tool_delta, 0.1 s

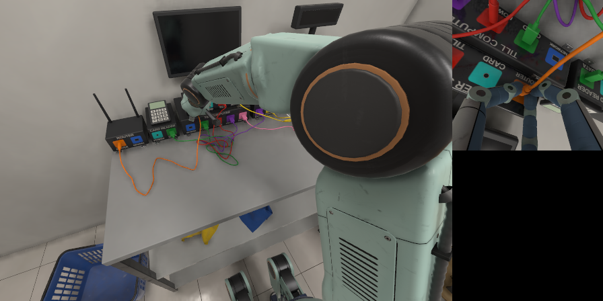R -120 378 563, -24 71 66, -94 0 -35, 4, tips 0 -15 145, 8 5 145, -2 6 143. Base. Head -21 47. Camera 491, 0 73 68, 100 0 0

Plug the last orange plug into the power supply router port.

R497503503499499500522t500527483i468481471m525481473 B500500500
